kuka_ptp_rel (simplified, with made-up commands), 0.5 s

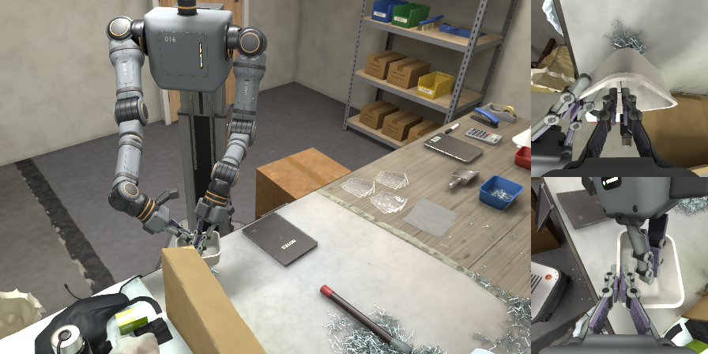R joints 46 -15 31 40 -76 72, 583 109 98, -8 75 -66, 95 25 18, 2. L joints 18 -3 84 15 -71 -31, 629 133 100, 50 -29 -82, 50 86 0, 7. Torso joints 753. Camera 1468 377 930, -83 -6 -56, -9 100 3

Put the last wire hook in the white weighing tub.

R: PTP_REL {A1 0.05, A2 0.01, A3 -0.09, A4 0.03, A5 0.03, A6 -0.03}
R: GRIP(0.0)
L: PTP_REL {A1 -0.06, A2 -0.27, A3 -0.34, A4 -0.50, A5 0.56, A6 0.46}
L: GRIP(24.0)
